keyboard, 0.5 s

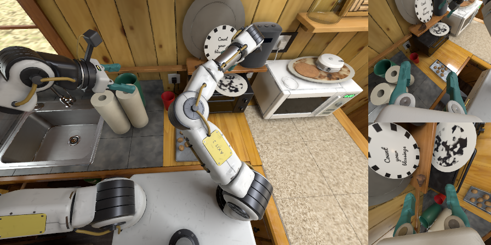R 193 395 586, -6 79 61, 43 57 -69, 60. L -175 285 338, 54 60 59, 58 25 -78, 72. Camera 832, 0 84 55, 100 0 0

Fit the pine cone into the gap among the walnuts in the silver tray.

R> a46 f57 w88 k6 e17 j9
